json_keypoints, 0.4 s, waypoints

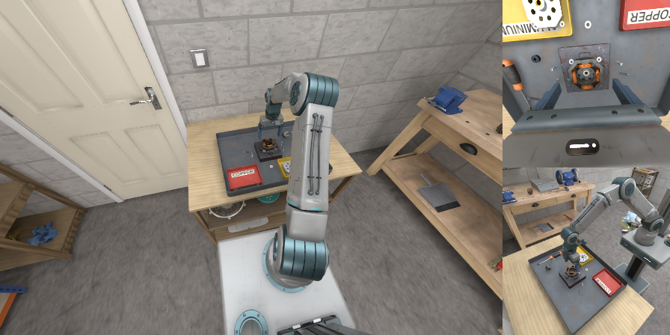R 656 -108 138, -1 1 -100, -4 100 1, 100. Base. Camera -3 135 756, 60 -13 -79, -21 -98 0
{"arm": {"points": [656.4, -109.3, 258.4, 658.2, -167.8, 137.7, 652.9, -48.0, 139.1]}, "base": [0.0, 0.0, 0.000]}

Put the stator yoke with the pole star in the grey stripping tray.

{"arm": {"points": [655.8, -108.5, 197.7, 657.7, -166.9, 76.9, 652.3, -47.1, 78.4]}}
